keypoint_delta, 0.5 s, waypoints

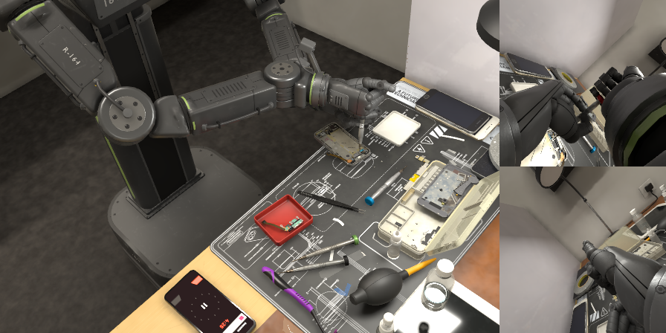R 191 605 700, 94 6 34, 34 -2 -94, 0, tips 46 84 65, 19 39 47, 4 38 45, -11 35 39, -24 37 53. L 139 677 672, 13 0 -99, -99 0 -13, 0, tips 15 -29 90, 16 -45 92, 5 -38 53, -9 -35 47, -18 -35 43. Base. Camera 763, -8 75 66, 99 11 0

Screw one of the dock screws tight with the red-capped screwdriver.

R500500500500500500500500500t500500500i501502500m500502500r500501499l500501500 L510501500478501499479501496t500493497i502506496m500500500r500500500l500500500 B500500500
